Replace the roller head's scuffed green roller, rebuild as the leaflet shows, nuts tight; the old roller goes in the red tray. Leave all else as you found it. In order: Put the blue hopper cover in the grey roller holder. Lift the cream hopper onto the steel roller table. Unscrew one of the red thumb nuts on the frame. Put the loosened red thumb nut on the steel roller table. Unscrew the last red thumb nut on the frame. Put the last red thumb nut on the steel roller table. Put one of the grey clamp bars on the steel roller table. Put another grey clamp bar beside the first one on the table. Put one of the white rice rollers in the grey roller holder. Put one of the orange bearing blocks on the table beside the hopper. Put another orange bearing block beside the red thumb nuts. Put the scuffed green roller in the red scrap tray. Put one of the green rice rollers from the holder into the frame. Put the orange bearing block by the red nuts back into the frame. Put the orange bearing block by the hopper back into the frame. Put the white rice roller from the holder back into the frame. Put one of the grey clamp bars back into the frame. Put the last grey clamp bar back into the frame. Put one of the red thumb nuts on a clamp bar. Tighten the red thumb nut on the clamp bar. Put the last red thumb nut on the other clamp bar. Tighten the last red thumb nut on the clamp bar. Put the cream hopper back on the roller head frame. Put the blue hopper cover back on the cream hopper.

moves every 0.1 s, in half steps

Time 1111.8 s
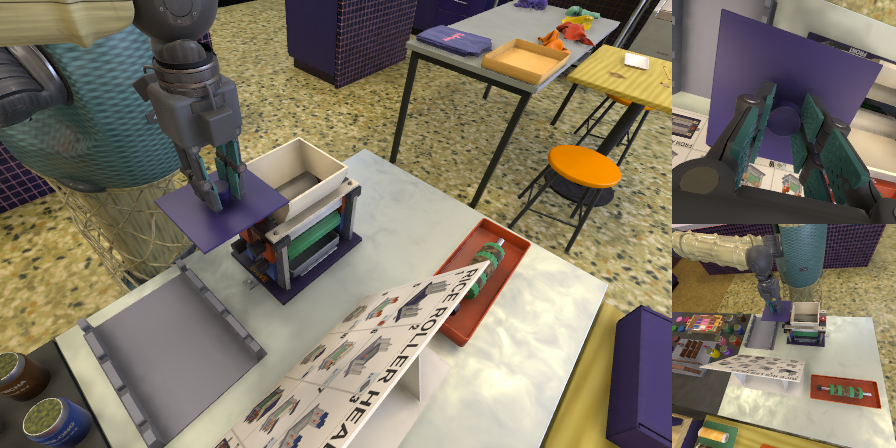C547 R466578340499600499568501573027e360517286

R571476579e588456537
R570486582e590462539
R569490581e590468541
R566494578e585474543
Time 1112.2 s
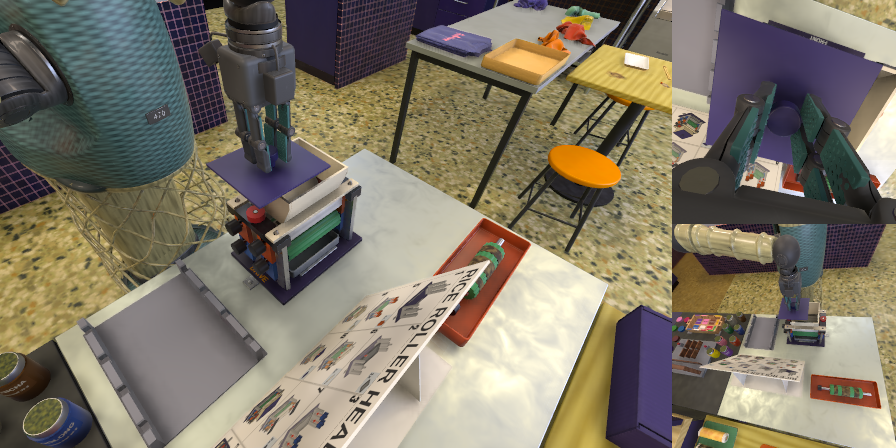C547 R483574360499600499568501574027e380508295

R555508563e571486534
R540518545e552496522
R519514520
R504506504
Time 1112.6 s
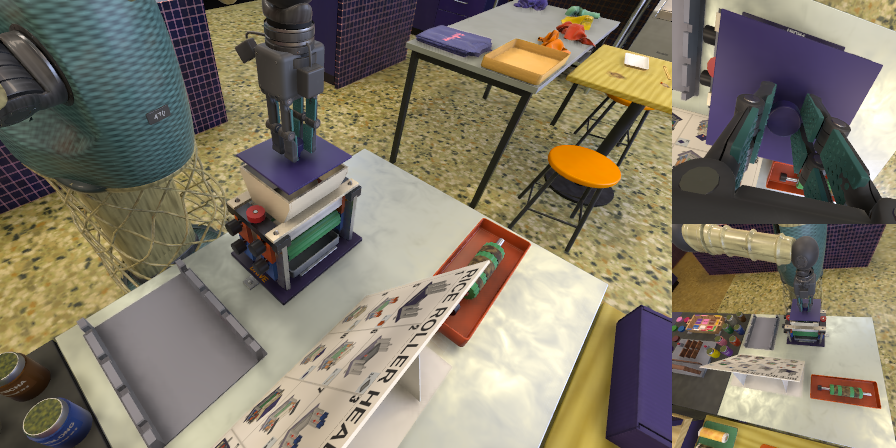C547 R490577368499600499568501574027e392506301

hold
hold
R501508501
R501516501
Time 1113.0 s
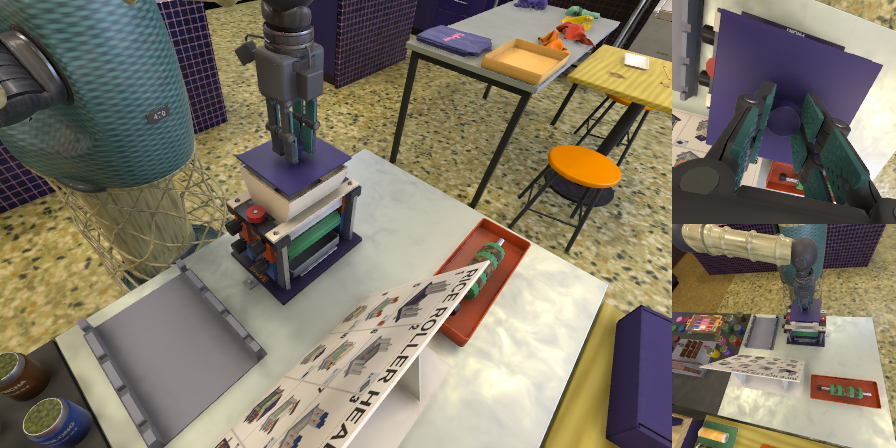C547 R490578368499600499568501574027e392507300

R500518500
R500516500
R499512501
R499508501
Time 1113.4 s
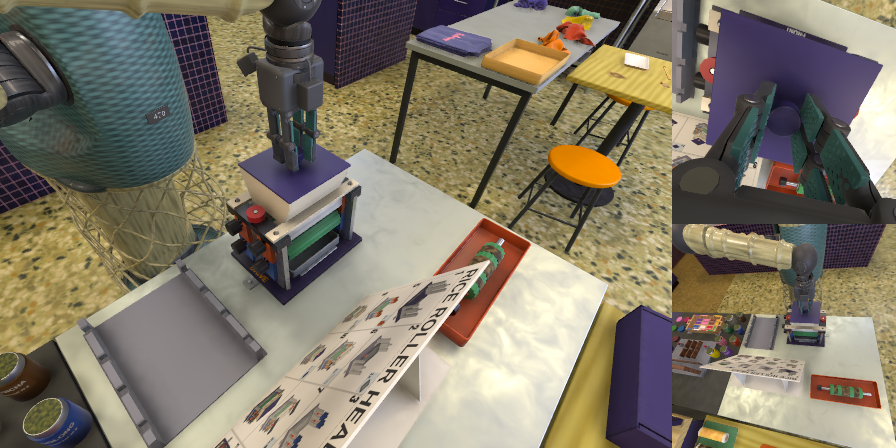C547 R490582368500600499568501574027e392507300

hold
R500500500
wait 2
R500502500500500500521
hold
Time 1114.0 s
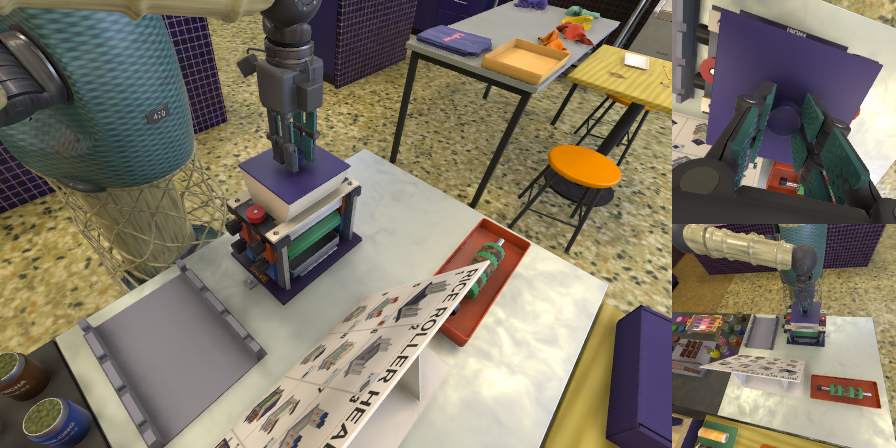C547 R490582368499600499568501574032e392508300

hold
hold
hold
hold
R500474503500500500540e494496500
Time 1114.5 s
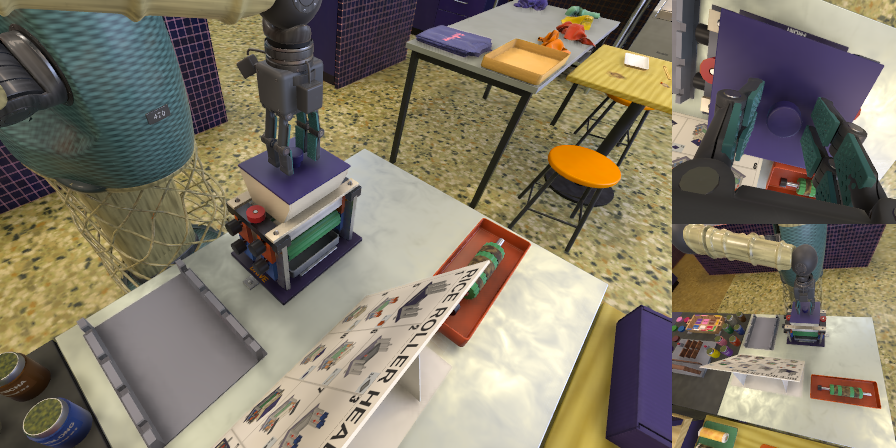C547 R490582368499600499568501574048e392508300

R497446503500500500540e489488503
R483424502500500500540e474476505
R465418504500500500539e459472503
R435440507e441480493
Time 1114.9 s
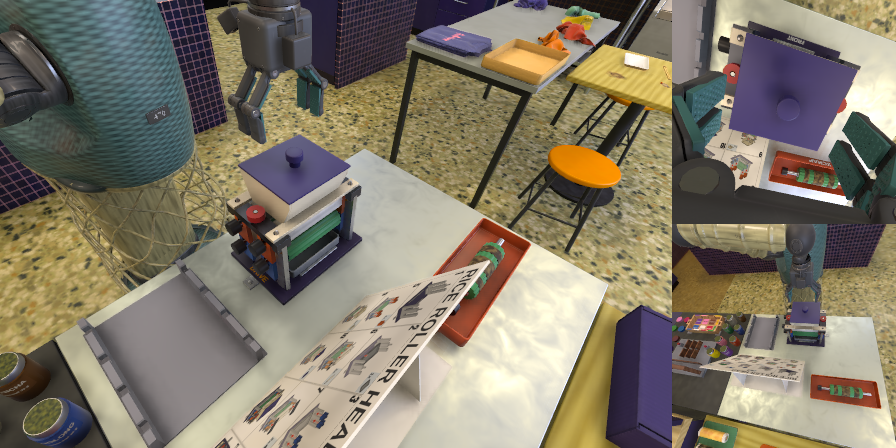C547 R485566368500600500568500574111e387503300

R412468510e428490483
R398486509e421498479
R394492511501500501500e420502477
R395496512e421506479
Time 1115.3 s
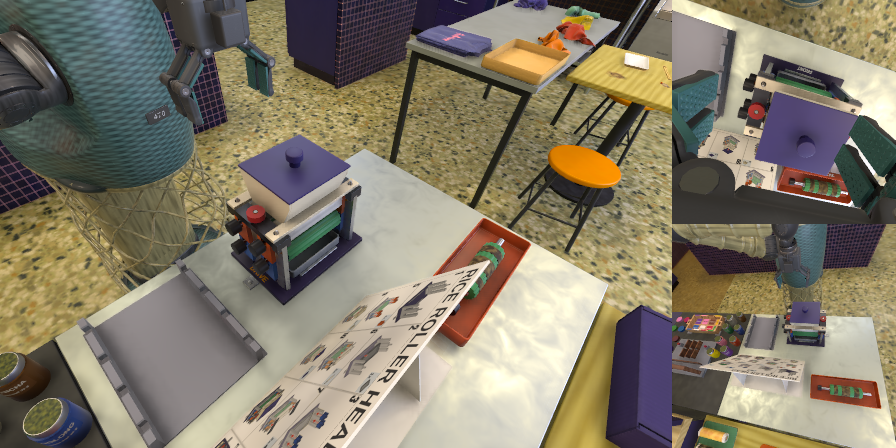C547 R466563370500600500568500574112e370502296

R398496512e424508481
R414498508e435510485
R433498506e451508489
R463498505e473504495
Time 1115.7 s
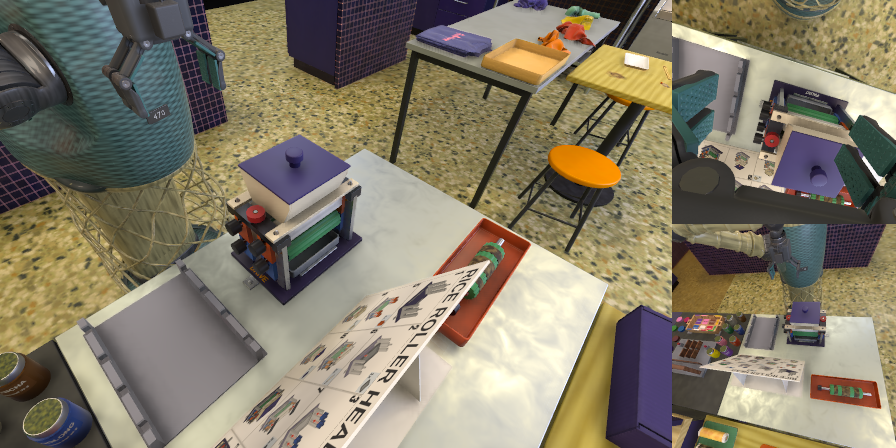C547 R446562371501600500568500574112e356504293

hold
hold
hold
hold
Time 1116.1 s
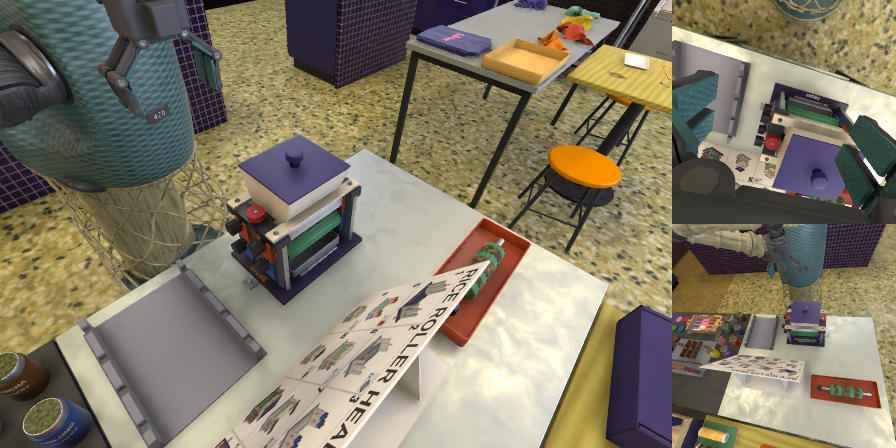C547 R446562372500600500568500574112e355504293

hold
hold
hold
hold
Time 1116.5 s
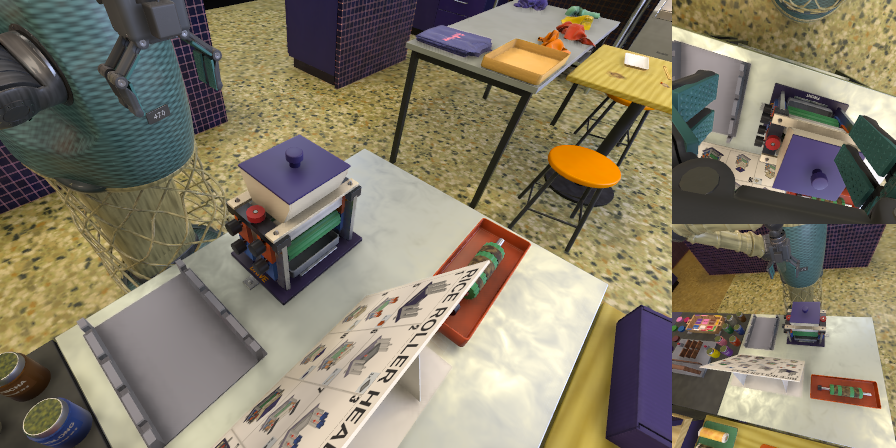C547 R446562372500600500568500574112e355504293

hold
hold
hold
hold
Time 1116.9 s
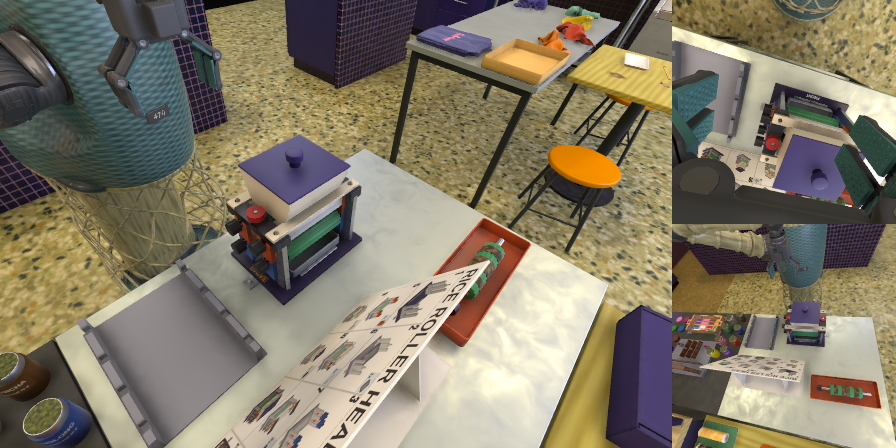C547 R446562372500600500568500574112e355504293

done
